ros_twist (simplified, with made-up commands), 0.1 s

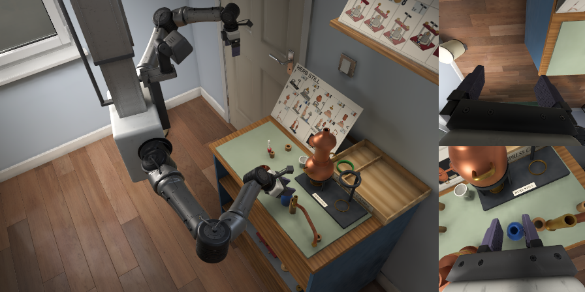R 497 -375 965, 76 -2 -65, -2 -100 0, 38. L 516 325 1190, 0 0 -100, 0 -100 0, 94. Base. Camera 78 -1116 2115, 15 67 -73, 95 -30 -8

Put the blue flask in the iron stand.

right_twist: {linear: {x: -0.002, y: 0.000, z: -0.062}, angular: {x: 0.06, y: -0.07, z: 0.00}}
right_gripper: {position: 0.038}
left_twist: {linear: {x: 0.000, y: 0.000, z: 0.000}, angular: {x: 0.00, y: 0.00, z: 0.00}}
left_gripper: {position: 0.094}
cmd_vel: {linear: {x: 0.000, y: 0.000}, angular: {z: 0.00}}
